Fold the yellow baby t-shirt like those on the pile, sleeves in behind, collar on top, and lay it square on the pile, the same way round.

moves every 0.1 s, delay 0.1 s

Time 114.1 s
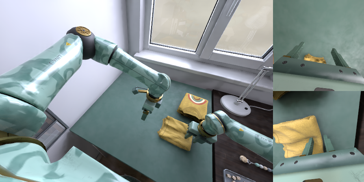C548 R570648300488599506589513456034e615573239 L510620328483598508542500591092e454532332

L482481508502500505500e491482499
L486484506501500504500e492486499
L490489505
L495495502500500502500
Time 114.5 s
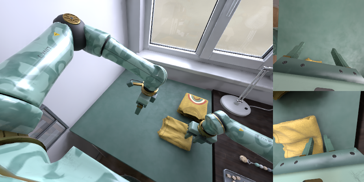C548 R570648300488599506589513456034e615573239 L504613331478597510542500591092e451526331

L498498501501500501500
hold
L500500499500500500500
hold
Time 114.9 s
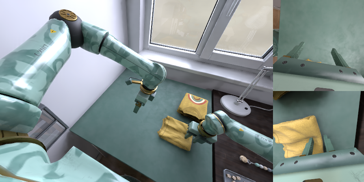C548 R570648300488599506589513456034e615573239 L503612332477597511542500591092e451526331

L500500500
hold
L500500501
hold
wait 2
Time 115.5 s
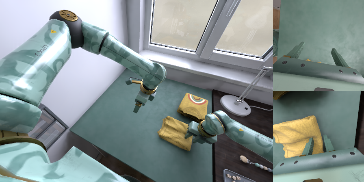C548 R570648300488599506589513456034e615573239 L503612332477597511542500591092e451526331

R500503499500500499496
R500503499500500500500
R500502499500500501491
R501503499500501502500
R501503499500501502497
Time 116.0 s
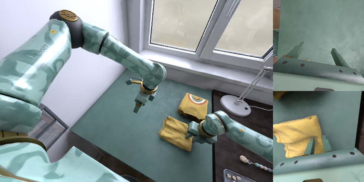C548 R570648301487599506589515456026e615574238 L503612332477597511542500591092e451526331

R501503499501500502500
R501503499501500502497
hold
R500503499500500501497
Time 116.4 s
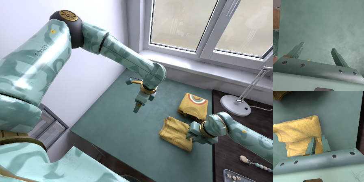C548 R570648301483598508588519456021e616574236 L503612332477597511542500591092e451526331

R500503499501500502500
R501503499501500502497
R501503499500500502500
R500503499500500502497
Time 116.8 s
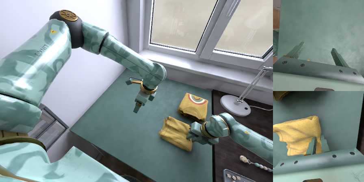C547 R570648301480598509587522456017e616575235 L503612332477597511542500591092e451526331

R500503499501500502500
R500503499501500502493
R500503499500500501493
R499502500 L500500500
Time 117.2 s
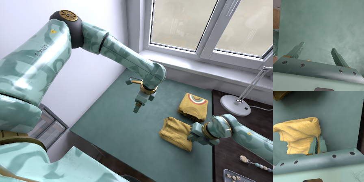C547 R570648300477597511587525457008e617575233 L503612332477597511542500591092e451526331

hold
hold
R500503499
hold
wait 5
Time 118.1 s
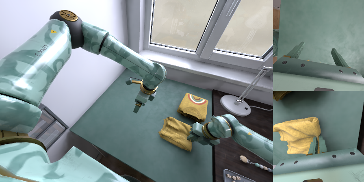C548 R570648300477597510587525457008e617575233 L503612332477597511542500591092e451526331

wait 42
R499498500
R498496500
R498493501
R497489501
R497486501500501499500
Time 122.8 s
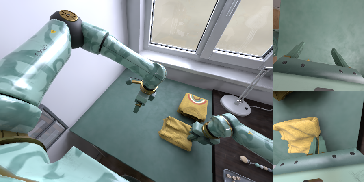C548 R569646301477597510587525457007e617574234 L503612332477597511542500591092e451526331

R497485502
R496484502
R496484502
R496485501499500499500
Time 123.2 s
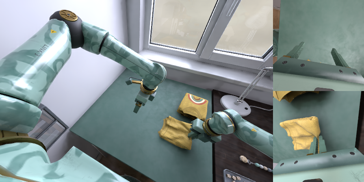C548 R568639301478597510587524456006e618571235 L503612332477597511542500591092e451526331

R496486501499500498500
R495486502499500497500
R495485503499500497500
R494485502498500497500
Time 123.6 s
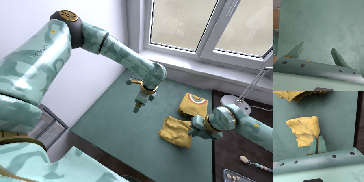C548 R566633302481598509587521456006e617568238 L503612332477597511542500591092e451526331

R495485502498500497500
R495486502498500497500
R495486502
R496485502499500498500
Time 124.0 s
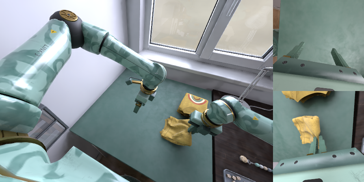C548 R564627303486599507588516455006e616564243 L503612332477597511542500591092e451526331

R496485502499500497500
R496485502498500497500
R497485501498500497500
R498484501499500497500
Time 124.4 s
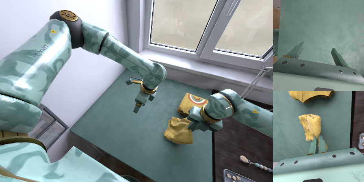C548 R563621304490599505588511455006e615560247 L503612332477597511542500591092e451526331

R498484501499499497500
R498485501498500497500
R498485502498500497500
R498484502499500497500
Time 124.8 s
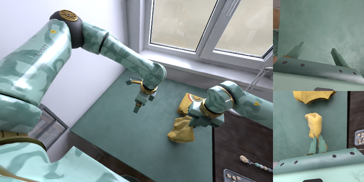C548 R562614304494600502589506455006e614555250 L503612332477597511542500591092e451526331

R499484501499500497500
R499485500499500497500
R499487500499500498500
R499489500499500498500
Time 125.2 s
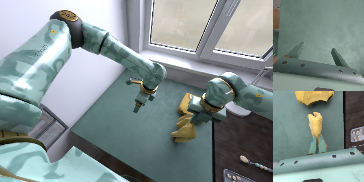C548 R561608305499600501589502455006e613550253 L503612332477597511542500591092e451526331

R500491500
R500495500
hold
hold
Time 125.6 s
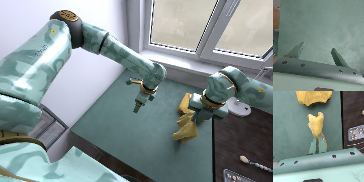C548 R561605305500600500589500455006e613549254 L503612332477597511542500591092e451526331

hold
hold
hold
hold
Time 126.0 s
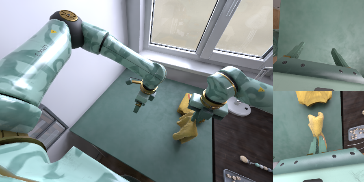C548 R561605305500600500589500455006e613549254 L503612332477597511542500591092e451526331

hold
hold
hold
hold
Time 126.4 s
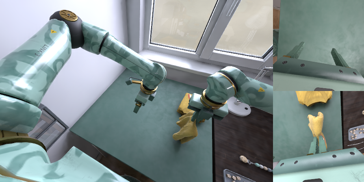C548 R561605305500600500589500455006e613549254 L503612332477597511542500591092e451526331

hold
hold
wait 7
R500499499500502500500
R500499499499505500500
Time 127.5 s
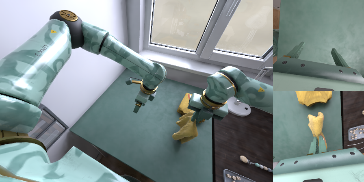C548 R561605305500600500589500454006e613549253 L503612332477597511542500591092e451526331

R500499499499508500500
R500500499499510500500
R500500499499511500500
R501499499499512500500
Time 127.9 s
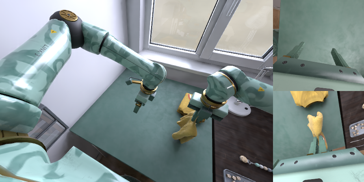C548 R561605305500600499581500442006e613550254 L503612332477597511542500591092e451526331

R501499499500512499500
R501499499500512499500
R500499499499513500500
R500499499499513500500
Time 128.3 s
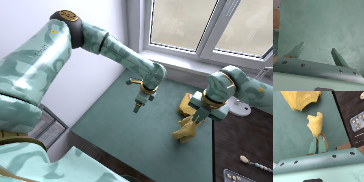C548 R562605305500600498569499428006e613551253 L503612332477597511542500591092e451526331

R501500499499512500495
R501500499499512500500
R501499500499513500500
R501499500499512500500
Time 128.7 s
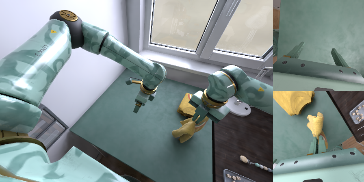C548 R562605305499600496554497416006e612552253 L503612332477597511542500591092e451526331

R501500500499512500500
R500500500499512500500
R500499500499513500500
R500499499499513500500
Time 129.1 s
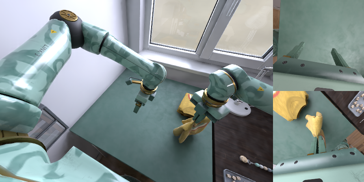C548 R562605305498600495538496408004e612553253 L503612332477597511542500591092e451526331

R501500499499512500500
R501500500499512499500
R501499500498513499500
R500499500498513499500
